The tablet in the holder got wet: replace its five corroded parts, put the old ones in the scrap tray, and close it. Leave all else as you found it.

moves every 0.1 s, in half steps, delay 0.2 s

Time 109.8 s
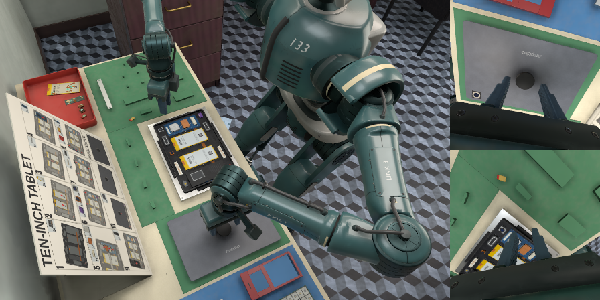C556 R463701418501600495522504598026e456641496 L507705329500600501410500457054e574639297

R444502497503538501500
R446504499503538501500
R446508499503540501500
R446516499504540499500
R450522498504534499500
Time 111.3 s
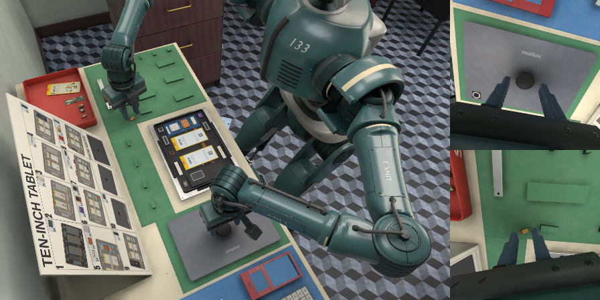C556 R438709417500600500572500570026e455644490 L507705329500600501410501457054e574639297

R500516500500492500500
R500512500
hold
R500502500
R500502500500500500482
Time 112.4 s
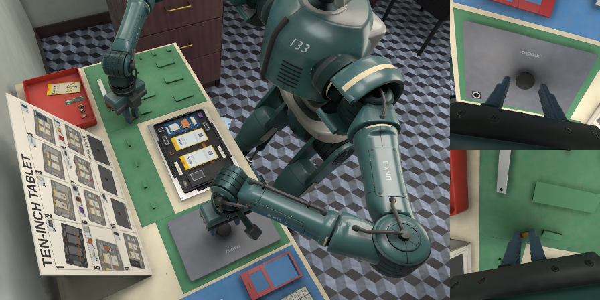C556 R438713417500600500563500578015e455646489 L507705329500600501410501457054e574639297

R506456491500496500500
R521448474500486500500
R534456454502474499500
R545470442502466499500
R550484439500464500500
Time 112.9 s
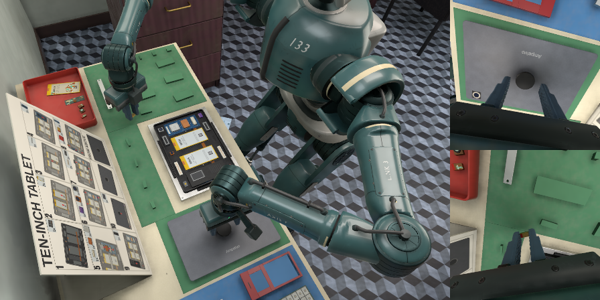C556 R441705413500600500557500582015e454643488 L507705329500600501410500457054e574639297

R552494438500462500500
R551500436500462500500
R549502434499462498500
R549502434497462499500
R551500436498464501500
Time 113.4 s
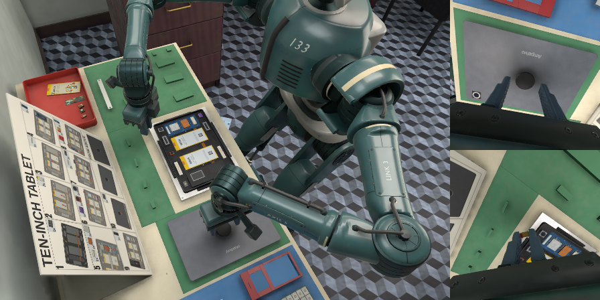C556 R454702396500600501527499596015e454642473 L507705329500600501410501457054e574639297

R552498435500464500500
R552498435500462500500
R551500436500462500500
R551502436500462500500
R551504436500464500500
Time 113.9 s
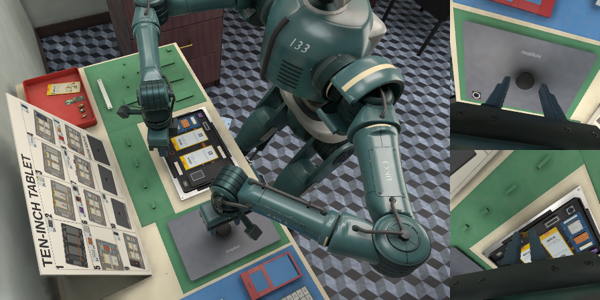C556 R468702379500600500492500600015e457642455 L507705329500600501410501457054e574639297

R550510439497464499500
R545518442497466499500
R532526458500474500500
R519528475500484500500
R509520489
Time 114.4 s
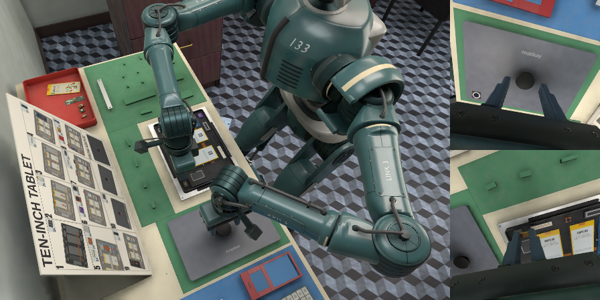C556 R480704363500600500461500592015e465644438 L507705329500600501410501457054e574639297

hold
hold
hold
R498502501
R498506501
R501510502
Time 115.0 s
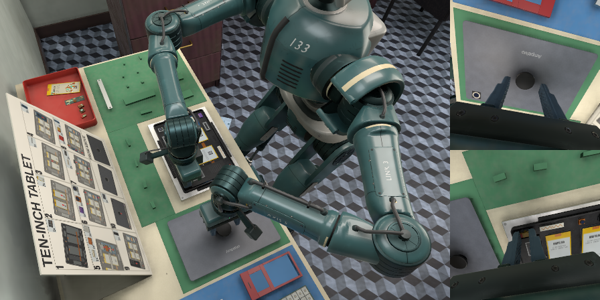C556 R482708361500600500457500590015e467646435 L507705329500600501410501457054e574639297

R501510502
R500508500
R500504500
hold
hold
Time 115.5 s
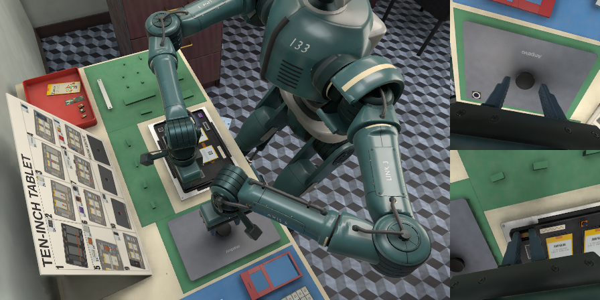C556 R482710361500600500457500590015e467647435 L507705329500600501410501457054e574639297

hold
R500502500501500502514
R500502500501500502505
R500500500500500500500
hold
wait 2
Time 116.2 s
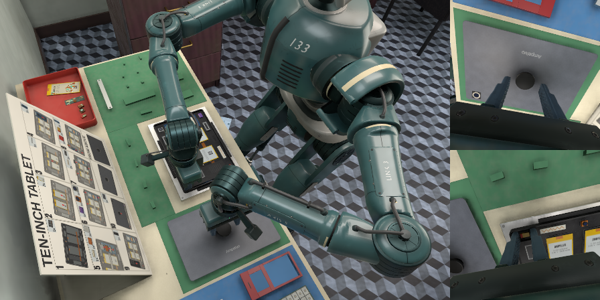C556 R482710361500600501457499590020e467647435 L507705329500600501410501457054e574639297

R500498500
R500494500
R500492500
R500490500
R500488500
R500488500
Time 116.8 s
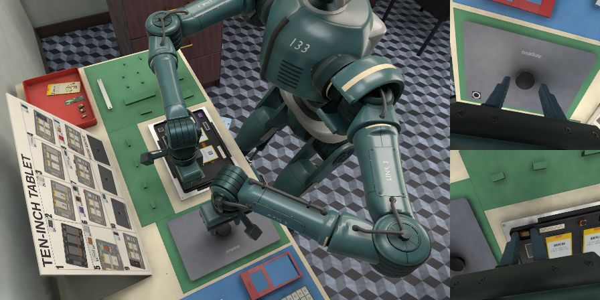C556 R482709361500600500457500590020e467647435 L507705329500600501410501457054e574639297

R500492500
hold
hold
hold
R491478508501506502500
R479460522499512503505
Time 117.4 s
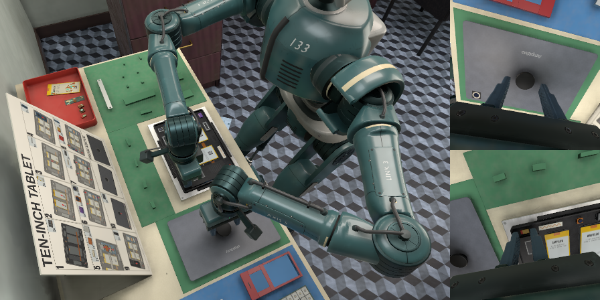C556 R482707361500600500457500590020e467645435 L507705329500600501410501457054e574639297

R462460543501524504500
R449472560501534504500
R443486566503536505497
R442494567503536505500
R443500566503538505500
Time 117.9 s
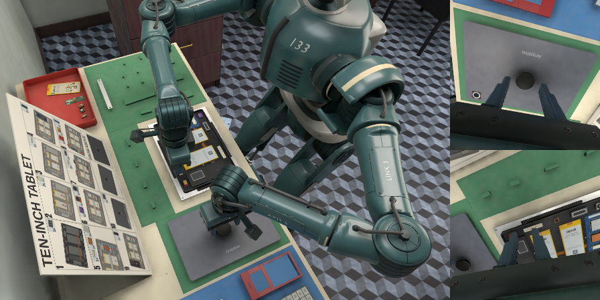C556 R475700369497600501472498596025e462641443 L507705329500600501410500457054e574639297

R442500567502538506500
R442502567503538508500
R442500567503538508500
R442500567503536505500
R442500567503536505500
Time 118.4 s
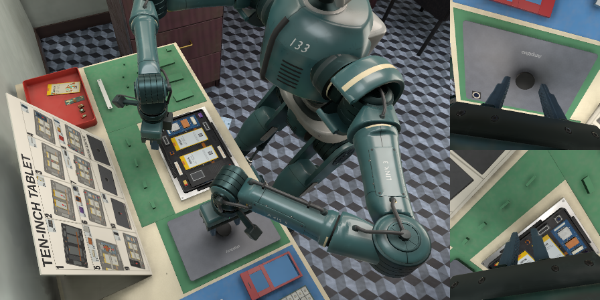C556 R459699387492600505506496600022e456639460 L507705329500600501410501457054e574639297

R442500567502538506500
R442500567502538506500e496488551
R439500566502538506500e498492550
R441500565503536508500e500494546
R443500566505536507500
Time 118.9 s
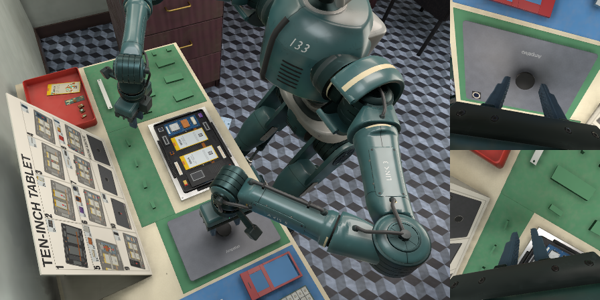C556 R444699405490599510540495591022e454638475 L507705329500600501410501457054e574639297

R443498566503538505500
R442496567502538506500
R443500569502536506500
R443504569503538508500
R446510566503538508500
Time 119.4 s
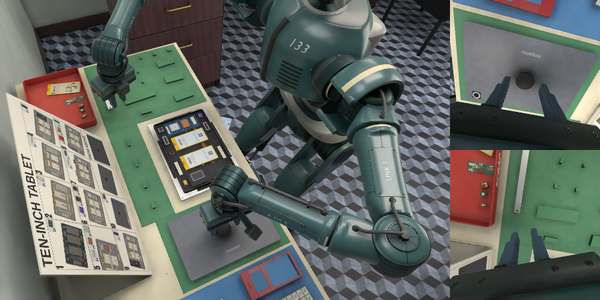C556 R428699423489598516569496572022e454637487 L507705329500600501410501457054e574639297

R449520560502534506500
R455532551502528503500
R471538532502518503500
R487538516
R496522505
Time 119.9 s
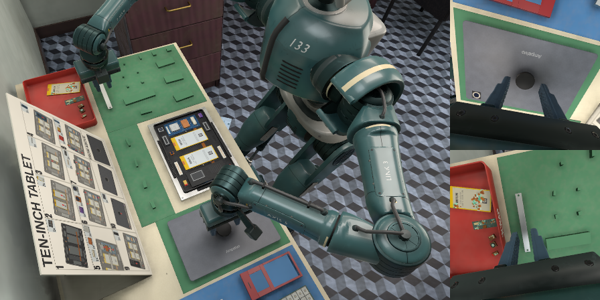C556 R414703439490597521588499547022e455639494 L507705329500600501410500457054e574639297

R501508502500502500500
hold
hold
R499508498
R499514498
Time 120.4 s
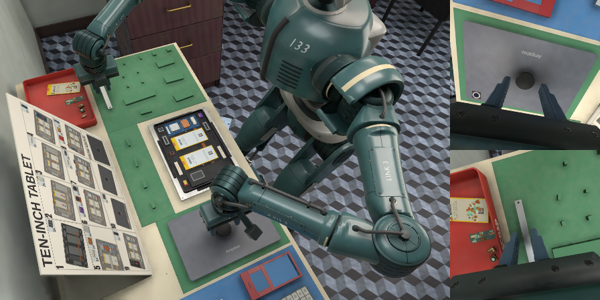C556 R413708441490597522590500543022e455641494 L507705329500600501410501457054e574639297

R500516500
R500514500
R500512500
R500508500
hold
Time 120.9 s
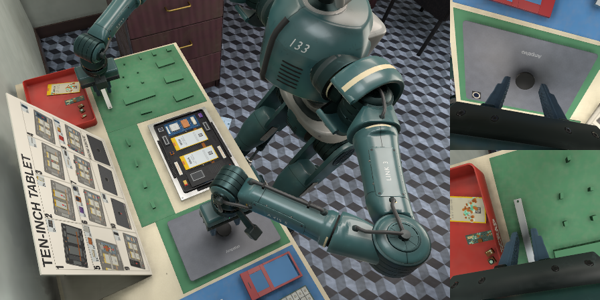C556 R413711441490597522590500543022e455643493 L507705329500600501410501457054e574639297

hold
hold
R500500500500500500484
hold
hold
hold
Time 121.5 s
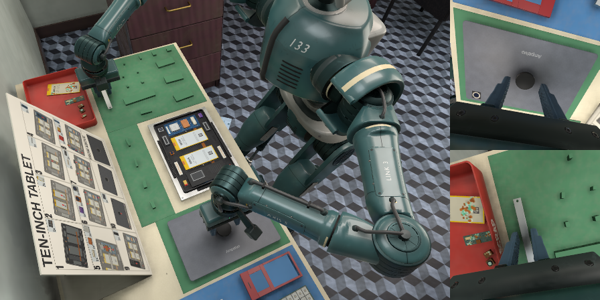C556 R413712441490597522590500543017e455643493 L507705329500600501410501457054e574639297

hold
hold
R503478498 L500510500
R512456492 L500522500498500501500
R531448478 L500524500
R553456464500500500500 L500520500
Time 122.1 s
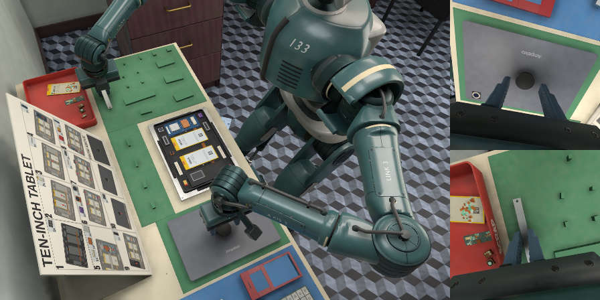C556 R413711441490597522590500543013e455643493 L507706329500600501410500457054e574639297

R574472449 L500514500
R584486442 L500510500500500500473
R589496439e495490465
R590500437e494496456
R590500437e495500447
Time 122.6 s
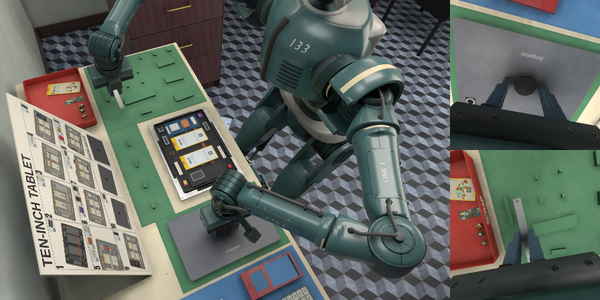C556 R428701431489597522590500544013e455639491 L507711329500600500410500457051e573641297

R589500436
R592500436
R592498436
R590500437
R592500436
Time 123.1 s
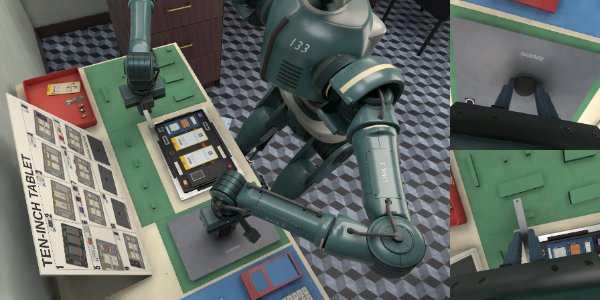C556 R452701414489597522590500543013e454638477 L507711329500600500410500457037e573641297

R590500437
R586504441
R577512447
R566522455
R544530469
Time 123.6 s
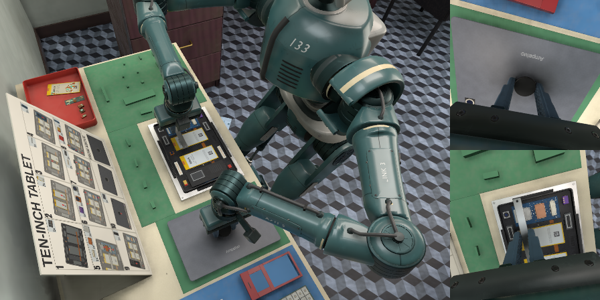C556 R475701398489597522590500543013e457640456 L507711329500600500410500457037e573641297

R523534484
R508524494
hold
R500500500
hold
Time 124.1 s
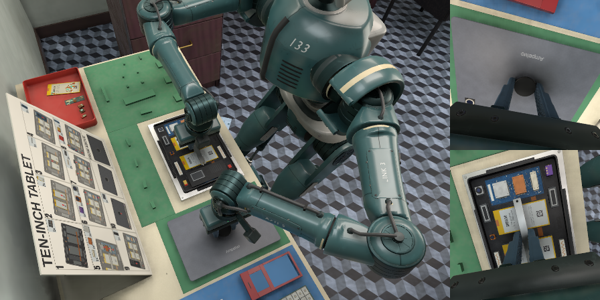C556 R486708390490597522590500543013e461644446 L507711329500600500410500457037e573641297

hold
R499502498
R499506498
R500508500
R500508500
R500506500
R502506499
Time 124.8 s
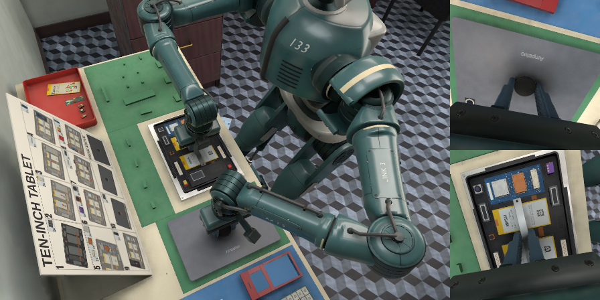C556 R486709390490597522590500543013e461645446 L507711329500600500410500457037e573641297

hold
hold
R500502500500500500515
R498500501500500500505
hold
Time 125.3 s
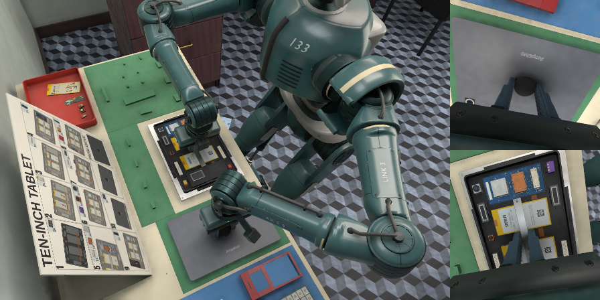C556 R486709390490597522590500543013e461645446 L507711329500600500410500457037e573641297

hold
hold
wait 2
R500488500 L498478504500494500500
R500476500 L496458512500486500500
R501464504 L492454523500476500500
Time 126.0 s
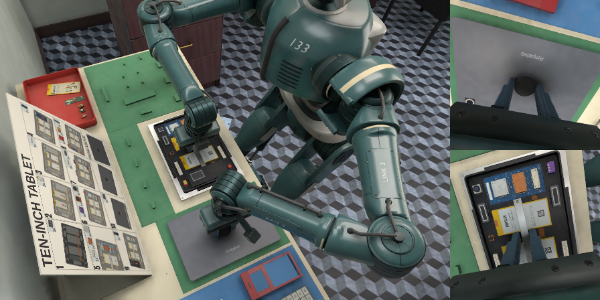C556 R486709390490597522590500543018e461645446 L507711329500600500410500457037e573641297

R497458509499498498500 L490466531500468500500
R491448518498492497500 L488480535500464500500
R483446531498486497500 L488488535500462500500
R475452551497478495500 L488494535502462499500
R467466569493472493500 L488498535502464499500e464494508
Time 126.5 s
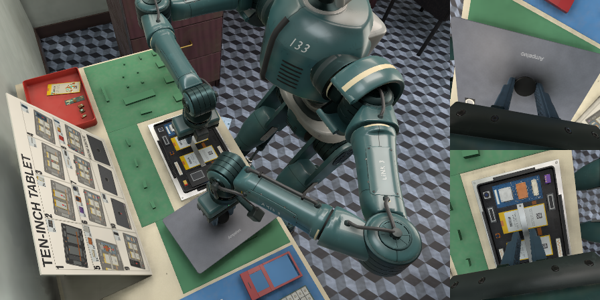C556 R485700392490597521589499546018e459640449 L505702335500600500422500438037e569639297

R461480581493466493500 L486498536500462500500e462494509
R459494584494464492500 L487498538500462500500e467494508
R459500584493464490500e495508620 L488500535500464500500
R459498584493464490500 L487498534500462500500
R460496586493464493500 L486498536501462502500
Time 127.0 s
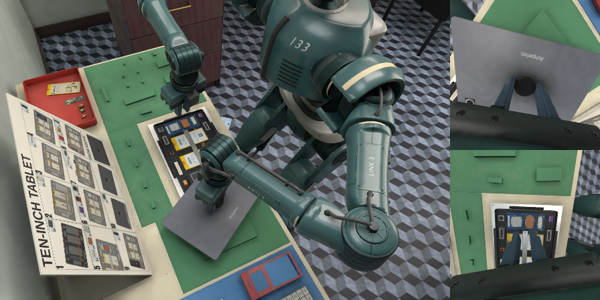C556 R476692410491599513574498568018e454637473 L502701345500600500448500415037e560637299

R461504588494462492500 L489502537501462502500
R460504586493462490500 L488500535500462500500
R462506582493466490500 L488500535500462500500
R469510565495472493500 L487500538500462500500
R479512544498480497500 L487500538500462500500
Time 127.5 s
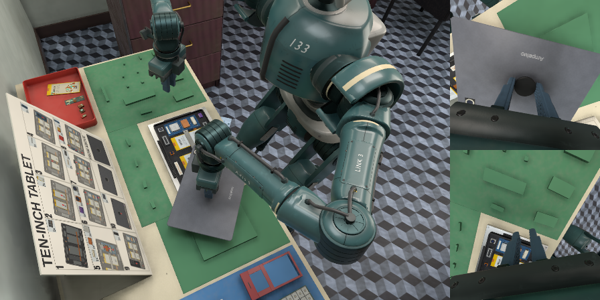C556 R466692433497600503547499588018e459639506 L498701354500600500480500402037e551637302

R488508521499490498500 L488500535500464500500
L488500532500464500500
L488498535500462500500
R500500500 L487498541503462501500
L481498557501464502500
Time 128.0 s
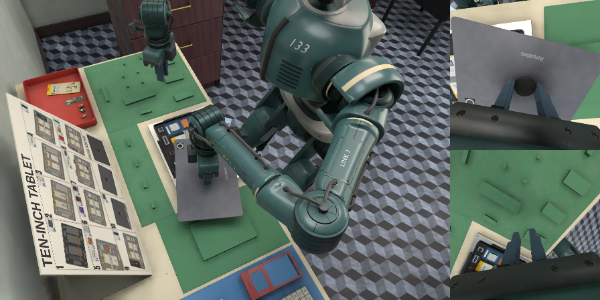C556 R461694443500600500533500594018e465641518 L495701364500600500515500401037e542637306

L477500572500468500500
L471506585500482500500
L470512586
L478520566
L487528541e469508533
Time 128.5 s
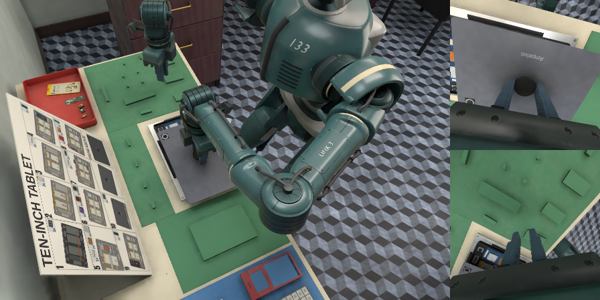C556 R461694443500600500533500594018e465641518 L490702380500600500542500409037e528639316

L494522516e489508512
L498508504500498500500e497500502
hold
L500498500500500500500
hold
